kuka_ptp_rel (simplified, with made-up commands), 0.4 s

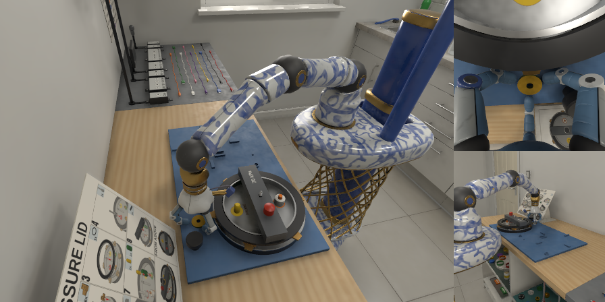R joints -22 69 8 47 -7 64 -28, 634 272 12, 0 1 -100, 55 83 1, 47, tips 0 -31 133, 27 16 132, -28 16 132. Torso joints 525. Base. Camera 675 701 639, -20 -74 -64, -97 25 3

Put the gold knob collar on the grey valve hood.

PTP_REL {A1 0.00, A2 -0.06, A3 0.00, A4 0.09, A5 0.00, A6 -0.04, A7 0.01}
GRIP(37.5)
SET_thumb({thumb_x 0.0, thumb_y 4.4, thumb_z -1.0})
SET_index({index_x -6.1, index_y -2.8, index_z 0.0})
SET_middle({middle_x 5.5, middle_y -2.9, middle_z -0.3})
